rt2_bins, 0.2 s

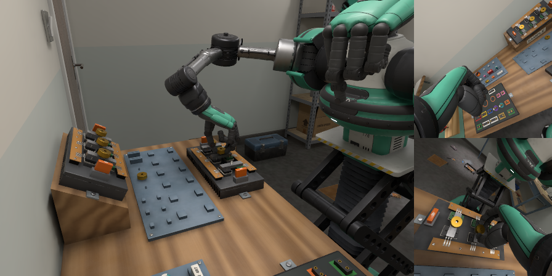R 431 -125 73, -1 0 -100, -97 23 1, 18, tips 14 31 124, 24 65 125, 7 63 124, -10 40 63, -21 39 57. L 432 243 306, 0 0 -100, -100 1 0, 0, tips 21 -44 81, 17 -48 125, 6 -43 74, -10 -40 66, -22 -38 60. Base. Camera 736 500 387, -36 -85 -38, -92 39 0

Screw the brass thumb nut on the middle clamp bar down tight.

0 128 128 128 127 128 38 247 128 128 128 128 127 128 128 127 128 128 128 126 128 128 127 128 128 128 128 128 128 255 128 128 128 128 128 128 128 128 128 128 128 128 128 128 128 128 128 128
